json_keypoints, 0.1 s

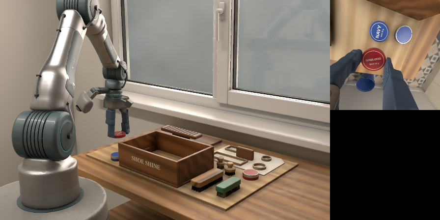R 483 291 79, -12 0 -99, -99 4 12, 56. Base. Camera -485 -916 578, 70 67 -26, 68 -73 -2
{"arm": {"points": [498.0, 291.5, 197.9, 521.2, 289.8, 74.2, 445.5, 292.7, 83.5]}, "base": [0.0, 0.0, 0.000]}

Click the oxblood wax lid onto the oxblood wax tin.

{"arm": {"points": [507.3, 256.7, 235.6, 525.3, 250.8, 112.4, 459.1, 257.6, 120.7]}, "base": [-0.1, 0.0, 0.000]}
